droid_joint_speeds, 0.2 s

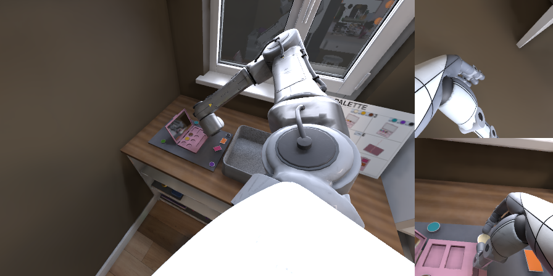R joints 72 77 -107 112 -146 74 -8, 534 -477 850, 47 2 -88, 5 -100 0, 9, tips 17 33 122, 18 68 124, 7 48 72, -11 45 64. L joints -2 69 56 141 -120 90 -52, 451 425 1299, 89 -39 -23, -35 -92 18, 104, tips 9 10 133, 25 -112 135, 6 -113 135, -11 -113 131. Torso joints 752. Base. Head -44 48. Camera 110 -54 1448, 48 -46 -75, -69 -72 0

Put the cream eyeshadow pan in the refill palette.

[0.12, -0.40, 0.06, 0.07, 0.15, 0.36, 0.16, 1.00, 0.000, 0.000, 0.000, 0.000, 0.000, 0.000, 0.000, 0.000, 0.000, 0.000, 0.000, 0.000, -0.02, -0.03, 0.00, 0.02, -0.02, -0.01, -0.01, 0.00, 0.000, 0.000, 0.000, 0.000, 0.000, 0.000, 0.000, 0.000, 0.000, 0.000, 0.000, 0.000, 0.011, 0.000, 0.000, 0.00, 0.00, 0.00]
